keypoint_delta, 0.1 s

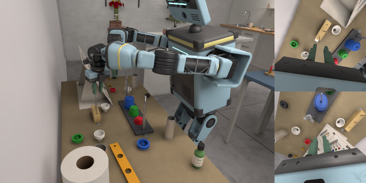R -119 424 1077, 0 100 0, -40 1 -91, 18. L -185 431 853, -8 99 11, 77 0 64, 24. Base. Camera 1513, 2 45 89, 100 -4 0

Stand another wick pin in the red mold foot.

R499515501499500499499500499 L490501508497500502497499502 B500500500
